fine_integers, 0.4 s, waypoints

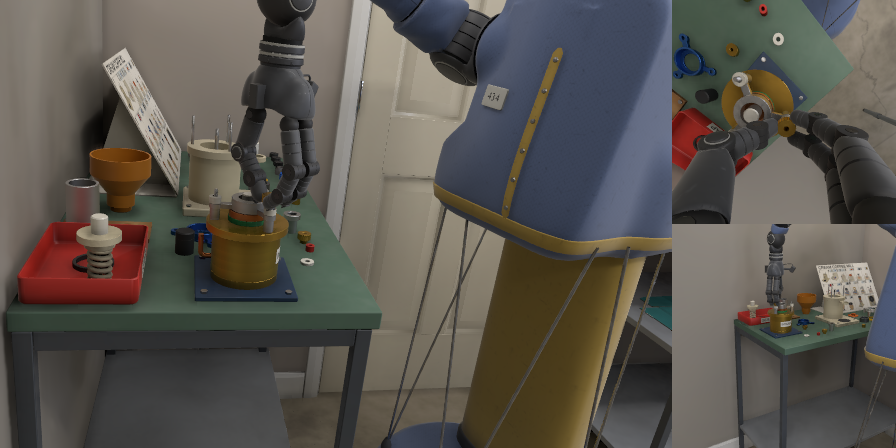R 657 30 159, 0 0 -100, -39 92 0, 12, tips 0 -18 176, 15 17 178, -15 16 177. Camera 1015 743 400, -53 -78 -33, -85 52 13
65723,2972,15921,6257,-30736,-5,1185,0,-1800,17612,1517,1712,17754,-1517,1559,17705

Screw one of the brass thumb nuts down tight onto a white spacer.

65316,2958,16018,-5976,-30787,-24,0,0,-628,17066,1517,1015,17513,-1517,834,17443
